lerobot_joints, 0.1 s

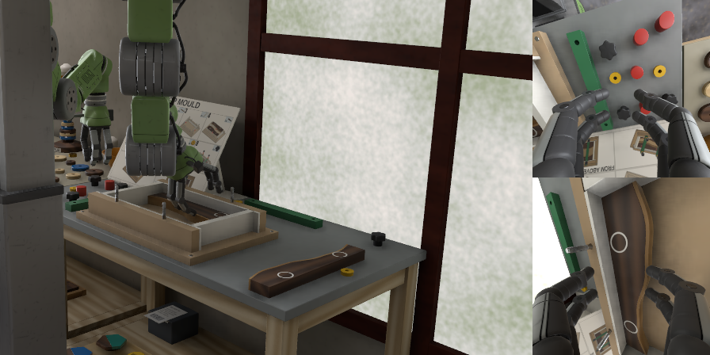R joints -50 -11 20 91 124 99 26, 425 47 854, 51 -6 -86, -85 11 -51, 73, tips 19 -45 147, 18 43 146, -18 44 147, -18 -45 147. L joints 38 -16 50 72 131 134 -12, 380 431 892, 0 -1 -100, 26 97 -1, 34, tips 18 25 146, 18 -25 147, -18 -25 147, -18 25 147. Torso joints 794. Base. Camera -701 -1202 1333, 71 66 -24, 68 -73 4
{"right_j1.pos": -49.9, "right_j2.pos": -10.7, "right_j3.pos": 19.5, "right_j4.pos": 91.0, "right_j5.pos": 124.2, "right_j6.pos": 99.1, "right_j7.pos": 26.2, "right_grip.pos": 58, "right_thumb_x.pos": 18.8, "right_thumb_y.pos": -45.5, "right_thumb_z.pos": 146.7, "right_index_x.pos": 18.4, "right_index_y.pos": 43.1, "right_index_z.pos": 146.4, "right_middle_x.pos": -18.4, "right_middle_y.pos": 44.2, "right_middle_z.pos": 146.7, "right_ring_x.pos": -18.4, "right_ring_y.pos": -45.2, "right_ring_z.pos": 146.8, "left_j1.pos": 38.1, "left_j2.pos": -16.3, "left_j3.pos": 49.7, "left_j4.pos": 72.0, "left_j5.pos": 130.9, "left_j6.pos": 133.6, "left_j7.pos": -12.3, "left_grip.pos": 27, "left_thumb_x.pos": 18.4, "left_thumb_y.pos": 25.1, "left_thumb_z.pos": 146.4, "left_index_x.pos": 18.4, "left_index_y.pos": -24.7, "left_index_z.pos": 146.8, "left_middle_x.pos": -18.4, "left_middle_y.pos": -24.7, "left_middle_z.pos": 146.8, "left_ring_x.pos": -18.4, "left_ring_y.pos": 24.8, "left_ring_z.pos": 146.8, "t1.pos": 793.7, "forward.pos": 0.0, "left.pos": 0.0, "turn_left.pos": 0.0}

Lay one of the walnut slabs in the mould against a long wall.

{"right_j1.pos": -42.7, "right_j2.pos": -7.4, "right_j3.pos": 26.8, "right_j4.pos": 88.1, "right_j5.pos": 126.6, "right_j6.pos": 118.9, "right_j7.pos": 6.3, "right_grip.pos": 55, "right_thumb_x.pos": 18.8, "right_thumb_y.pos": -46.3, "right_thumb_z.pos": 146.7, "right_index_x.pos": 18.4, "right_index_y.pos": 41.1, "right_index_z.pos": 146.4, "right_middle_x.pos": -18.4, "right_middle_y.pos": 45.2, "right_middle_z.pos": 146.7, "right_ring_x.pos": -18.4, "right_ring_y.pos": -45.1, "right_ring_z.pos": 146.9, "left_j1.pos": 38.0, "left_j2.pos": -16.2, "left_j3.pos": 49.6, "left_j4.pos": 71.9, "left_j5.pos": 131.0, "left_j6.pos": 133.6, "left_j7.pos": -12.3, "left_grip.pos": 27, "left_thumb_x.pos": 18.4, "left_thumb_y.pos": 25.3, "left_thumb_z.pos": 146.8, "left_index_x.pos": 18.4, "left_index_y.pos": -25.0, "left_index_z.pos": 146.9, "left_middle_x.pos": -18.4, "left_middle_y.pos": -25.0, "left_middle_z.pos": 146.9, "left_ring_x.pos": -18.4, "left_ring_y.pos": 25.1, "left_ring_z.pos": 146.8, "t1.pos": 793.8, "forward.pos": 0.0, "left.pos": -0.1, "turn_left.pos": 0.0}
